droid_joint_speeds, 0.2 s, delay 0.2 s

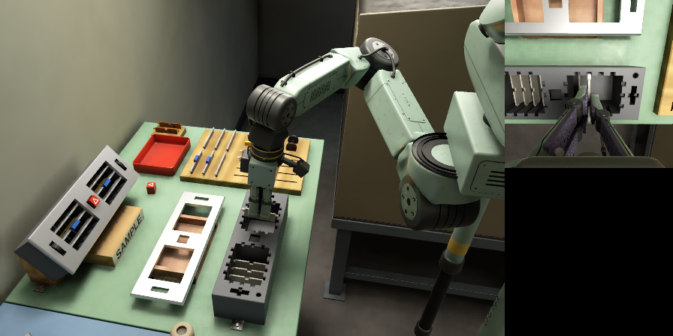R joints 72 107 -68 133 113 -92 65, 564 -2 79, 9 0 -100, 0 -100 0, 2. Torso joints 585. Base. Camera 428 666 706, 18 -78 -61, -98 -21 -2

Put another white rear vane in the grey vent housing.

[-0.02, -0.06, -0.11, 0.01, -0.03, 0.02, -0.01, 1.00, 0.000, 0.000, 0.000, 0.00]
